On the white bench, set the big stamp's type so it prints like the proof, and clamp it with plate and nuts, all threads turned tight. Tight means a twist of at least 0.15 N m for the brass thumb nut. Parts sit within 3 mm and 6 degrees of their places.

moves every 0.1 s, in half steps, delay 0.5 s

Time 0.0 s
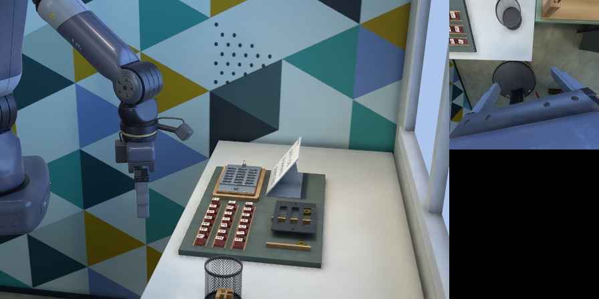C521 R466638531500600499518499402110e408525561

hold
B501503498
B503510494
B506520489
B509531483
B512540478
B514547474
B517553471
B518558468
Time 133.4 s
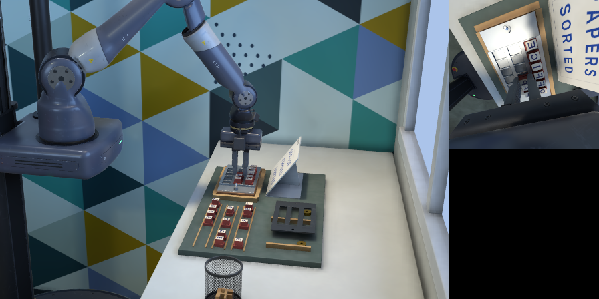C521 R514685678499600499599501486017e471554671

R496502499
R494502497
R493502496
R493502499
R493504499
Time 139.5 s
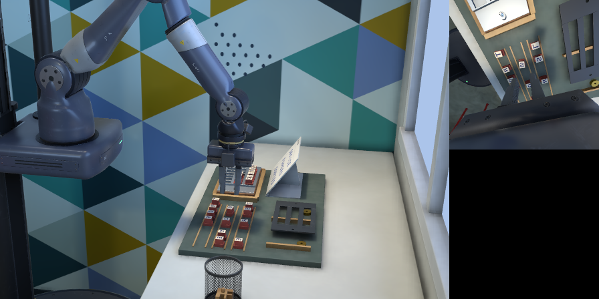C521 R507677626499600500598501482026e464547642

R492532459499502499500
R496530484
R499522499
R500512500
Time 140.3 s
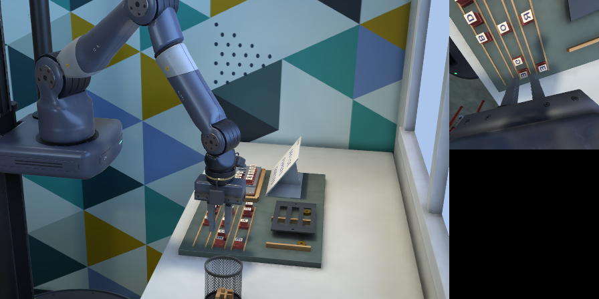C521 R502685592500600500598500479026e461556618

hold
hold
hold
hold
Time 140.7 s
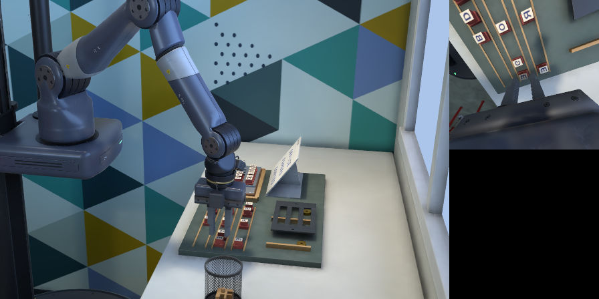C521 R502687592500600500598500479026e462558618

hold
R499498501
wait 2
R499508504500498500500
R499516507
R497520506
R497518503
R499512501
R500506500
hold
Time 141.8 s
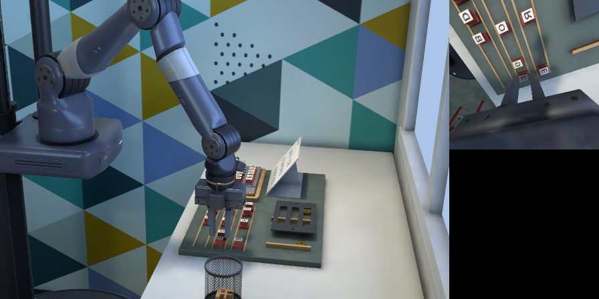C521 R502688593500600500598500479026e463558618

hold
R497500500500500500486
hold
hold
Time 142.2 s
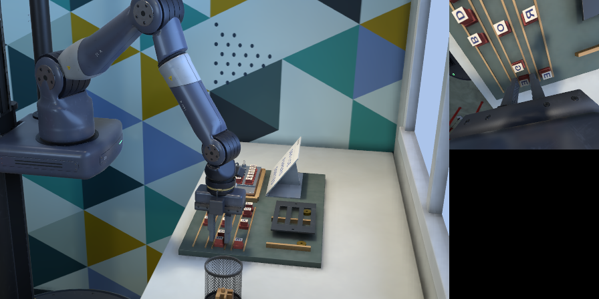C521 R502692593500600500598500479026e464561617

R499498501
hold
hold
hold
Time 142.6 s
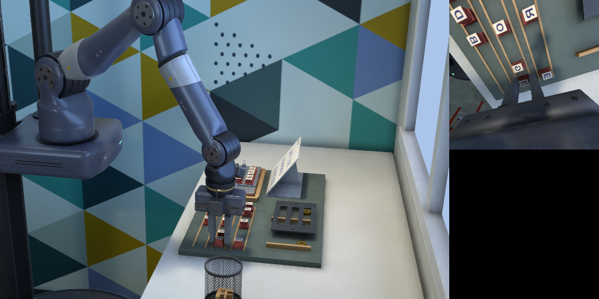C521 R502692593500600500598500479019e465561617

R500480500
R500460503500504500500
R500440517500528500500
R503432537500556500500
R508448569500580500500
R512472599501598501500
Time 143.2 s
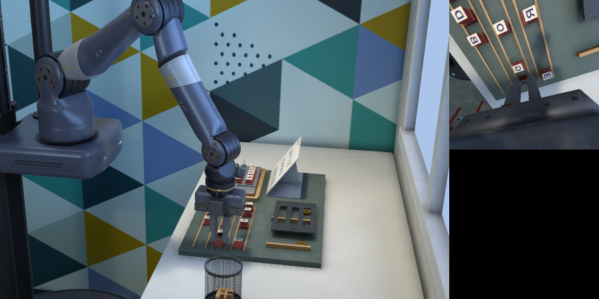C521 R502692593500600500598500479017e465561617

R514488612501606501500
R514496612500606500500
R515498613500608500500
R515500613501608501500
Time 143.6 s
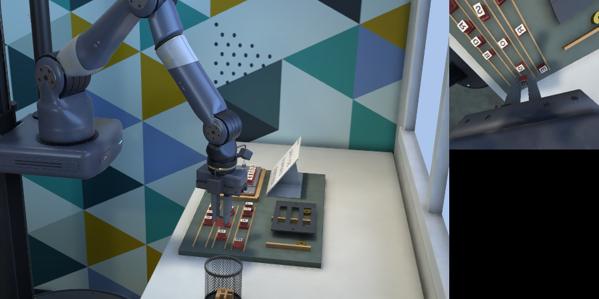C521 R503679599501600500588499452017e461553622

R514500612503608500500
R515498613501608499500
R515498613500606500500
R515498613500608500500
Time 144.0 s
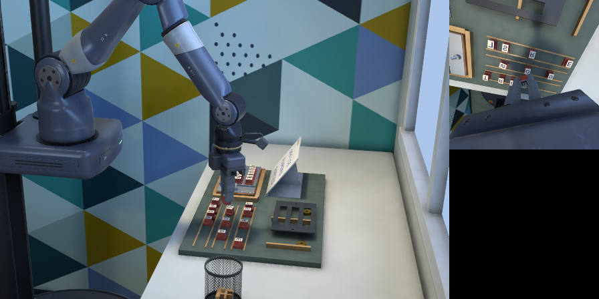C521 R506677623500600499528499404017e462547636

R514500609500608500500
R514500609501606499500
R514502600501596499500
R511504583503582500500
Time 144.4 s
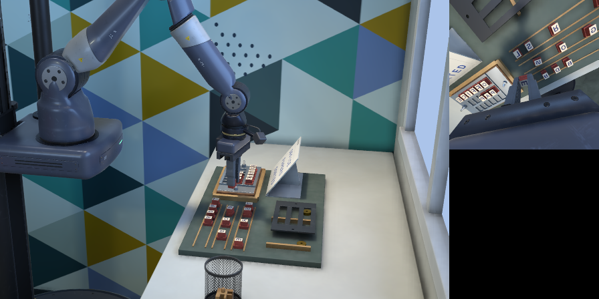C521 R510677648500600500451500413017e465547651

R506512557501562501500
R502520530500540500500
R500520508501520499500
R500514500
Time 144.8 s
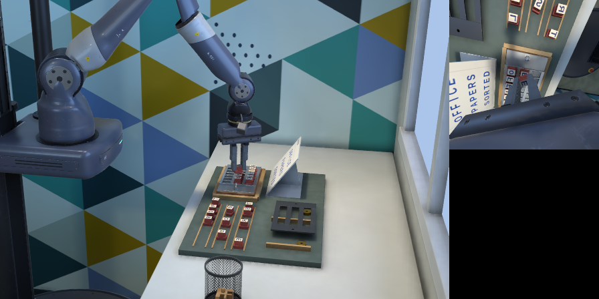C521 R513677672500600499404500473017e466548666

R497508497
R499504499
R499502499
hold
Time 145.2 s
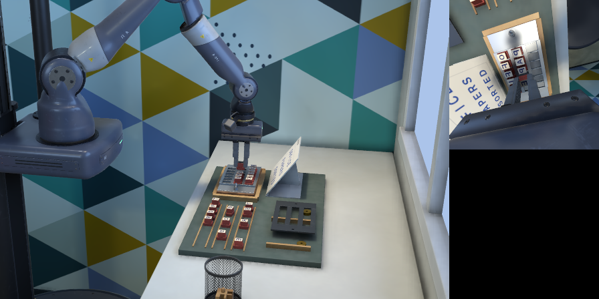C521 R515680683500600500401500513017e468552674

R499500499
hold
hold
hold
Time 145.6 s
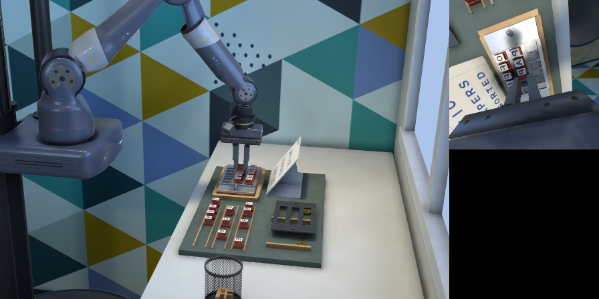C521 R515682683500600501401500515017e469553674

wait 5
R497500500
R497504500
R497506500500498500500
R499504501
R499504501
R499502499
R497502497
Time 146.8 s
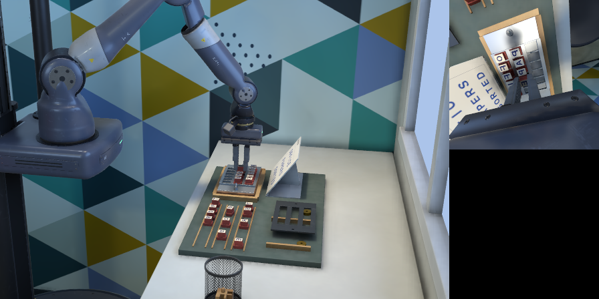C521 R515683683500600501401500515017e470553674

R499504499
R499506499
R499506499
R499504499
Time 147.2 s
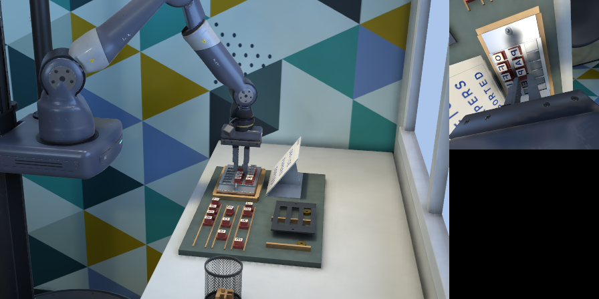C521 R515684684500600500401500514017e470554674

hold
R499500499
hold
hold
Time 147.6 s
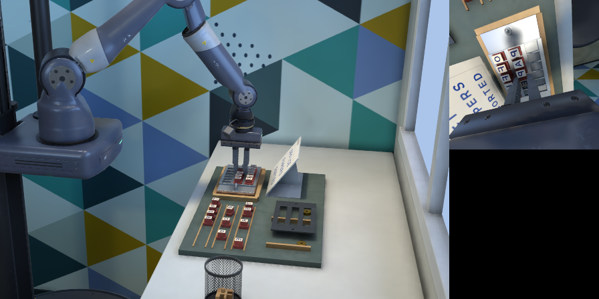C521 R515685683500600500401500514017e471555674

R499500499500500500510
R499500499500500500504
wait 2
R499488499
R499472499
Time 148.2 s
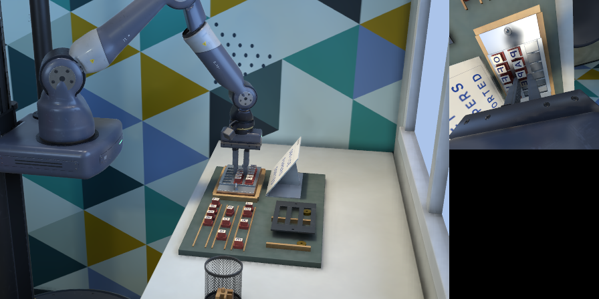C521 R515686683500600500401500514017e471556674

R491458480500500500505
R478456448
R465464416
R458484394
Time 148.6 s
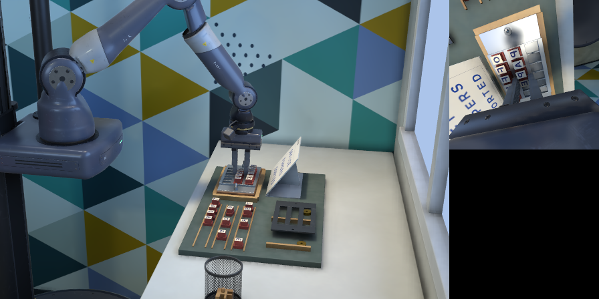C521 R515686683500600500401500514021e471556674

R453496382
R452498380
R454506385
R458518394
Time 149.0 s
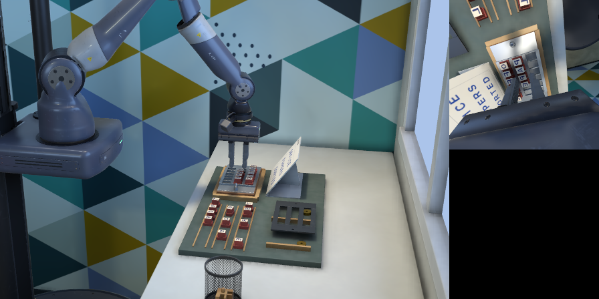C521 R512678676500600500401500514026e467549671

R468528418
R483534455
R491534480
R497526494
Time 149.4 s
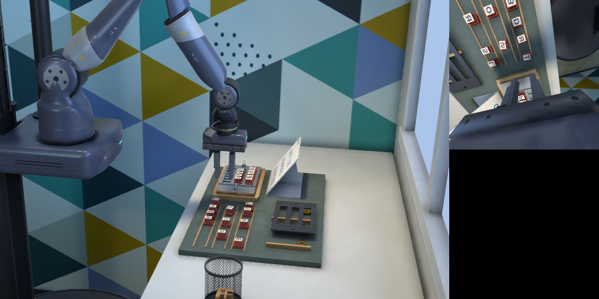C521 R502677651500600501401500514026e463544656

R499514499
R499508501
hold
R497502500
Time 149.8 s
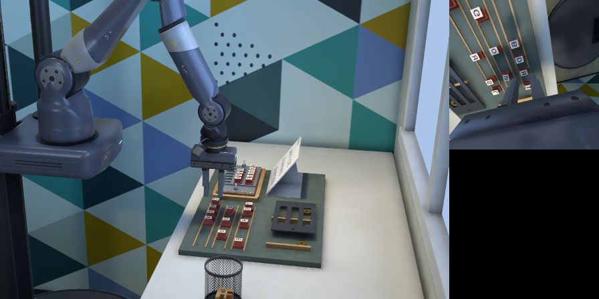C521 R496683636500600501401500514026e464546644

hold
R499500499
hold
hold
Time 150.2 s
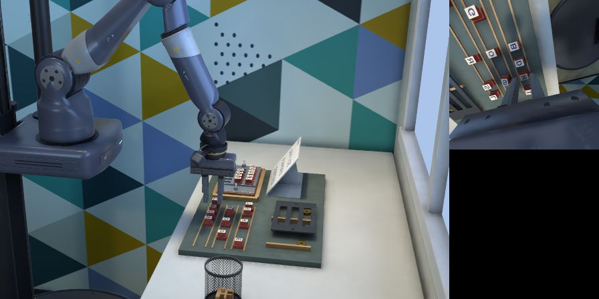C521 R496687636500600500401500514026e466549643

R499508499500498500500
R499516499
R499520499
R501518499
R500514500
hold
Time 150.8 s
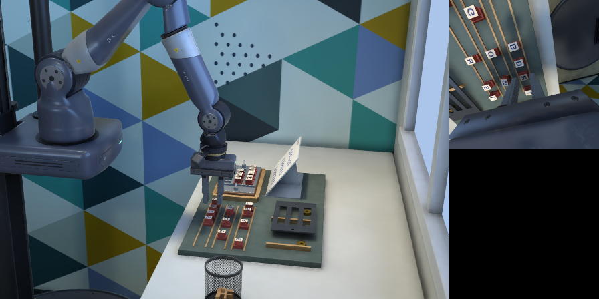C521 R496687636500600500401500513026e466550643

hold
R499500499499500499486
hold
hold
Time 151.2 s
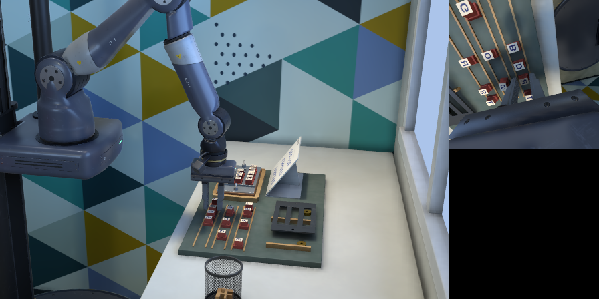C521 R496691635500600500401500513026e469553642

hold
hold
hold
R500480500
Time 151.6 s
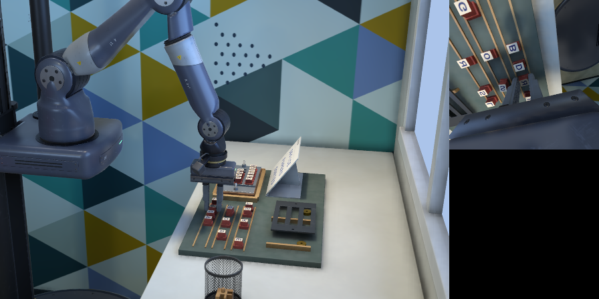C521 R496692635500600500401500513018e469554642

R499462501500494500500
R500446508500468500500
R504440518500440500500
R512450537501416501500
R518468554501402501500
R522484563500398500500
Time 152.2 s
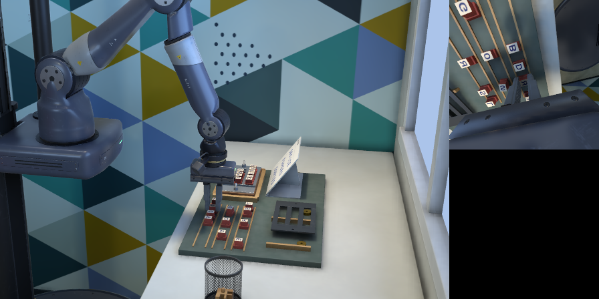C521 R497691635500600500401500513017e469553642

R522492566501398499500
R522498566501396499500
R522498566500396500500
R522500566500396500500
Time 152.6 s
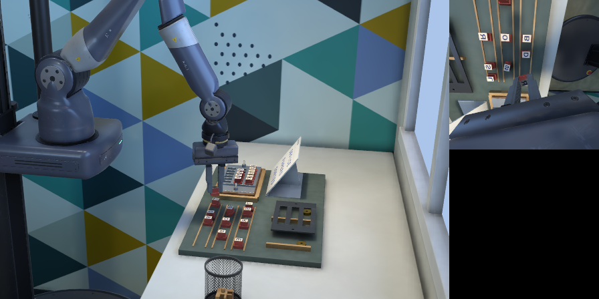C521 R498679640500600500404500472017e462544647

R523500565501396501500
R523498565503396500500
R520498565501398499500
R520498565501398499500
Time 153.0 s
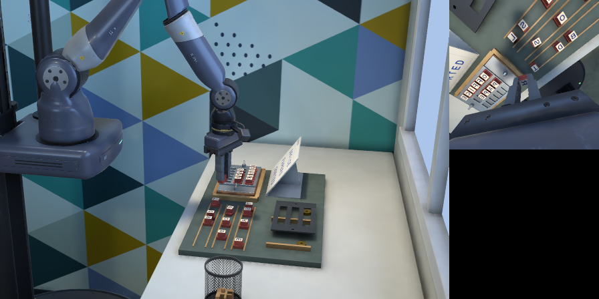C521 R503677654500600500452500412017e463544656

R522500566500396500500
R522504561500402500500
R518508554501410499500
R510514535501432499500
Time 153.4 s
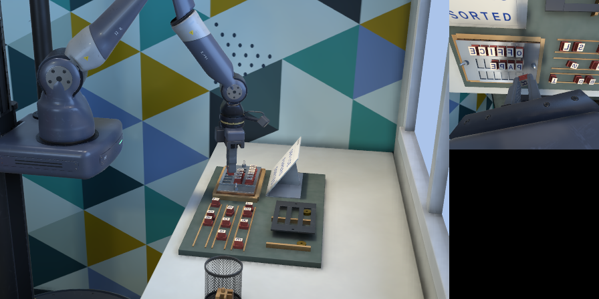C521 R508677669500600500529500404017e465546665

R504518518500456500500
R503516506500478500500
R500514500
R499508499
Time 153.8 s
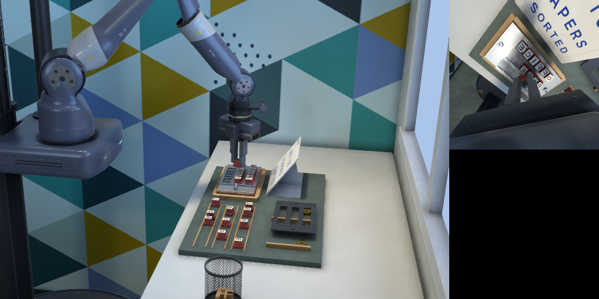C521 R513677683500600499587500451017e466549674

R497504497
R497502497
hold
hold
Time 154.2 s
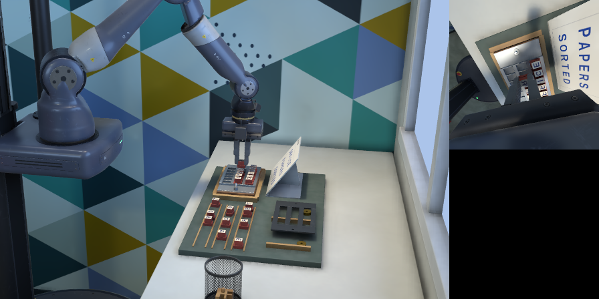C521 R515681689500600500599500485017e469553677

hold
R499500499
hold
hold
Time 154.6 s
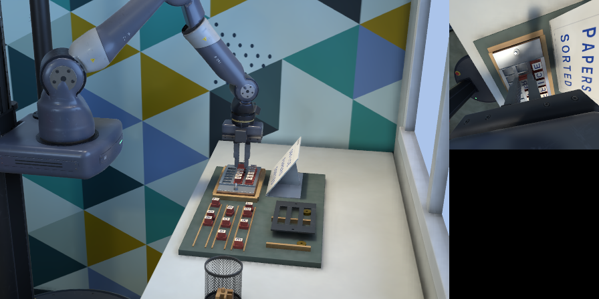C521 R515683689500600500599500486017e469554677

hold
hold
hold
R497498497
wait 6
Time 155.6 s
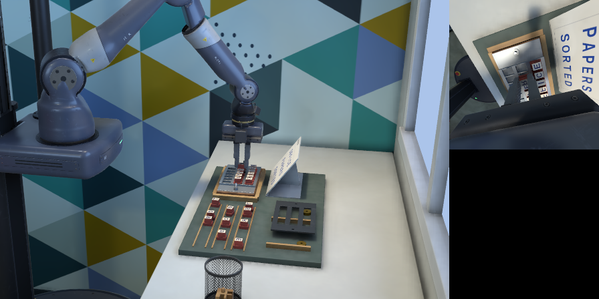C521 R515683688500600500599500486017e469554677

R500500500
R500504503501498499500
R500506503
R499504501
R500502500
R499502499
R499502499
R499504499
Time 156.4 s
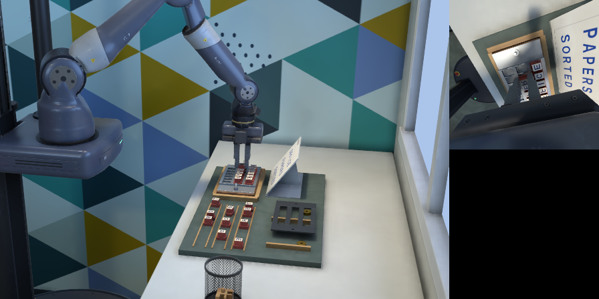C521 R516684689500600500599500486017e470555677

R499504499
R499504499
R499504499
hold
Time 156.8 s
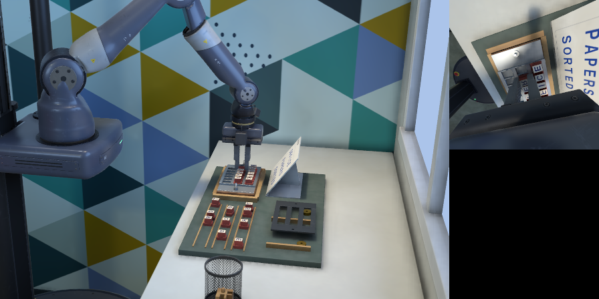C521 R516685689500600500599500486017e470555678

hold
hold
R499500499500500500510
R499500499500500500504
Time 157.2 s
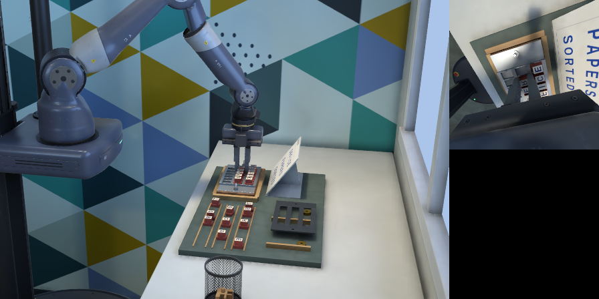C521 R516686689500600500599500486017e471556678

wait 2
R499490499
R499474499
R498460482500500500505
R501454453
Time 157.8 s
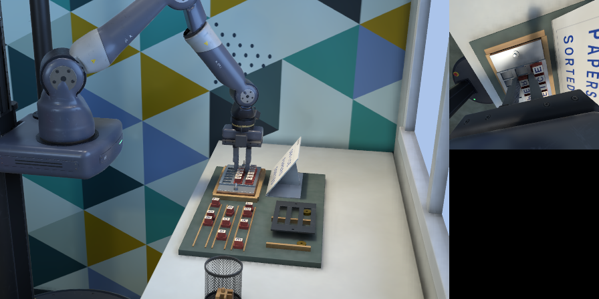C521 R516686689500600500599500486021e471557678

R503462422
R505480395
R506496383
R504500378
R506500377
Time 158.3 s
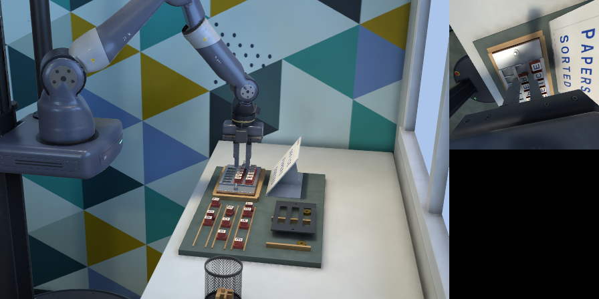C521 R516681688500600500599500486022e469553676

R506500380
R504510390
R505524409
R504532439500502500500
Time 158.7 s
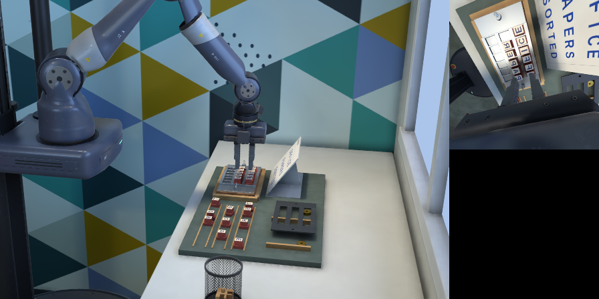C521 R517677667500600500599500486026e468549664

R501534470
R498528490
R500518497
R499510499
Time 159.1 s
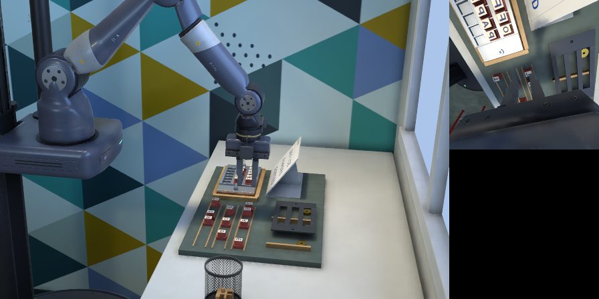C521 R518678641500600500599500486026e469551648

R497504500
R497502500
hold
hold
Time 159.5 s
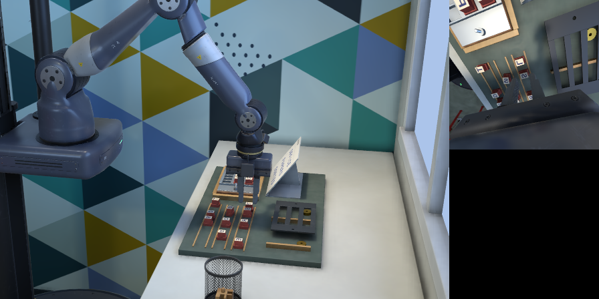C521 R519685632500600501599500486026e472557643

R499500501
hold
hold
hold
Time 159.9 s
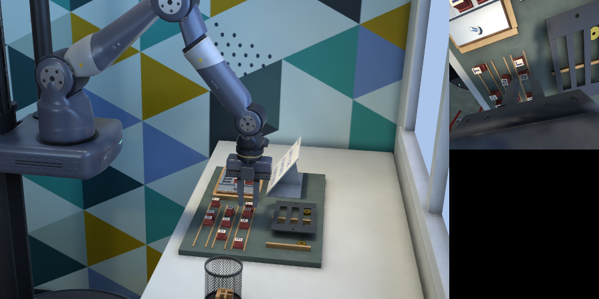C521 R519687632500600500599500486026e473558642

R497506500
R499514501
R499520501
R499520501
R497512500
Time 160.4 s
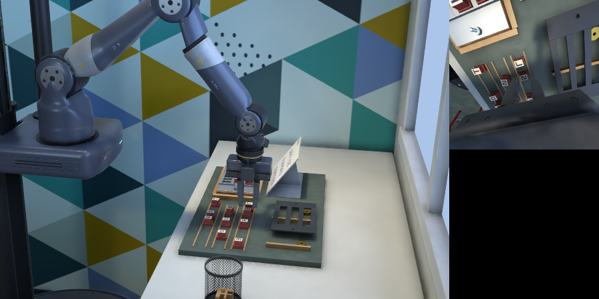C521 R519687632500600500599500486026e473558643

R497504500
R497502500
hold
hold
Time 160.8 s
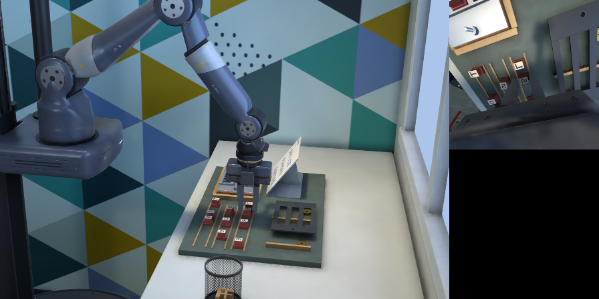C521 R519690633500600500599500486026e474560642

R499498499499498499486
hold
R500498500500500500500
hold
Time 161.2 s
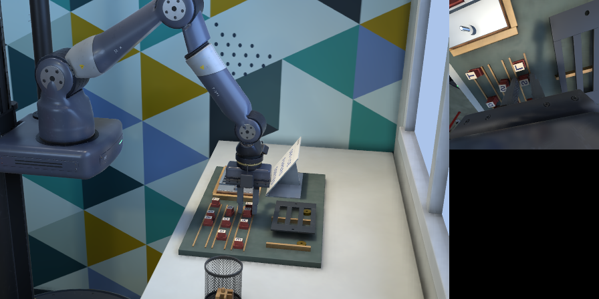C521 R519692633500600500599500486026e475562642

hold
R497498500
hold
hold
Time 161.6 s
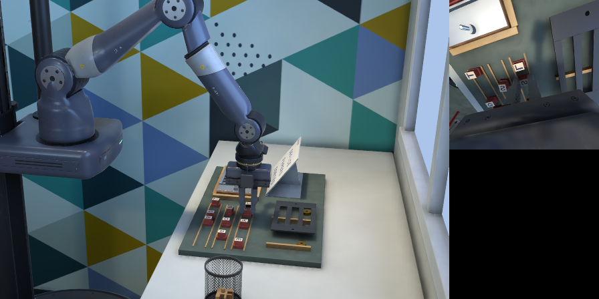C521 R519692633500600500599500486017e475562643

R499482499
R497460503
R496438521
R496428547
R495446582
R493474610
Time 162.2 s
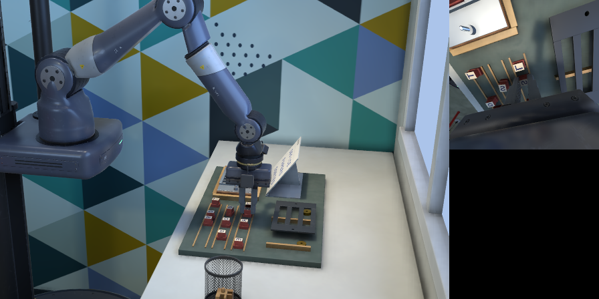C521 R519692633500600500599500486017e475562642

R493492622
R493498625
R493500627
R491500623
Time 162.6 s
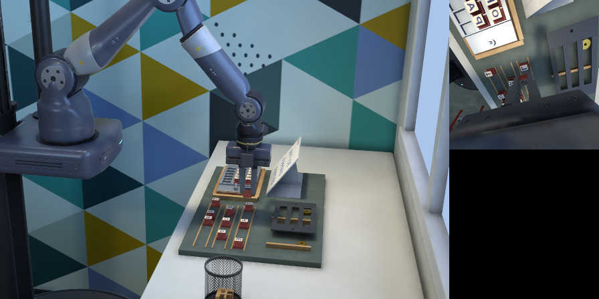C521 R519678640501600500599499486017e470553647

R491500612
R494502598
R496512567
R498522537
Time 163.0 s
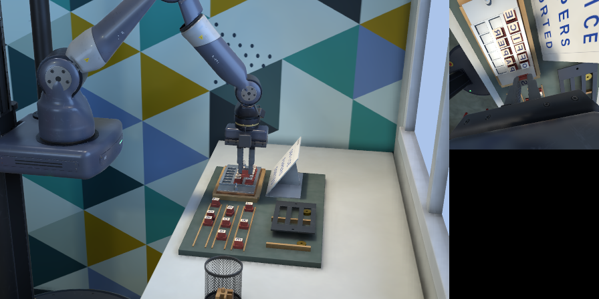C521 R518677667500600499599500486017e468550662

R497520514
R497514503
R499508499
R500506497
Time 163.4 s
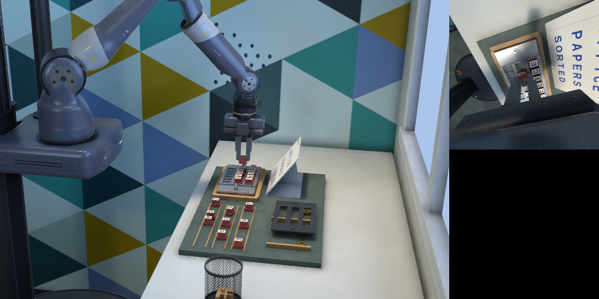C521 R516678690500600500599500486017e467551676

hold
R499500499
hold
R499500499
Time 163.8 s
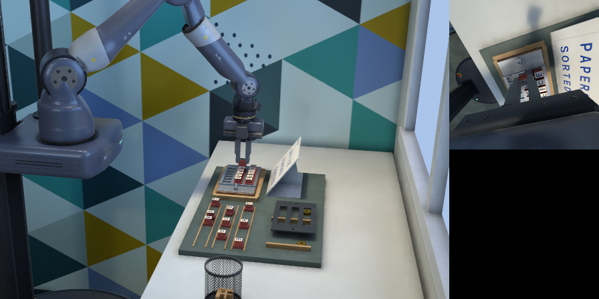C521 R516682694500600500599500486017e469554680

hold
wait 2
R499500499
R499504499500498500500
R497506497
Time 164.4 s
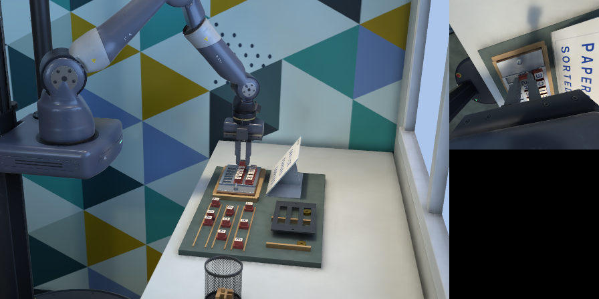C521 R516683694500600500599500486017e469555680

R499506499500498500500
R499506499
R499506499
R499506499
R499506499
